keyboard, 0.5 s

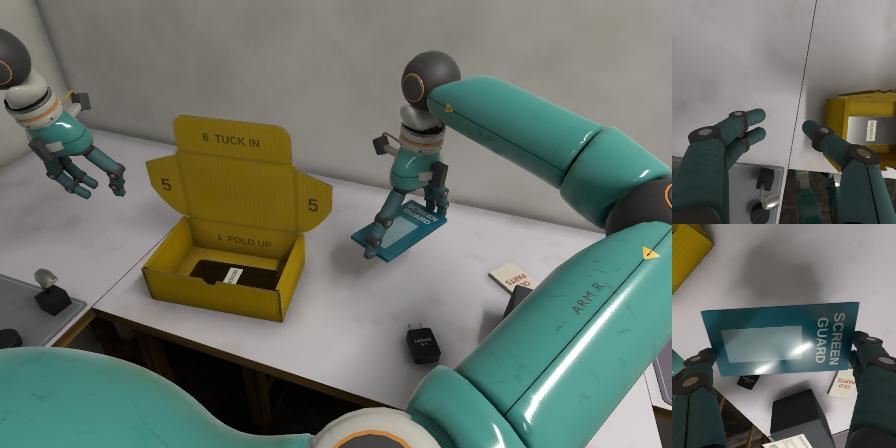R 121 425 531, 0 100 1, 73 0 68, 126, tips 0 -83 141, 12 79 144, -12 79 144. L -374 399 591, 14 96 26, 97 -8 -22, 40, tips 0 29 145, 12 -28 147, -12 -28 146. Base. Camera 537, 1 62 78, 100 -2 0

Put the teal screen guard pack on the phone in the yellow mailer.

R> a71 f3 s63 e28
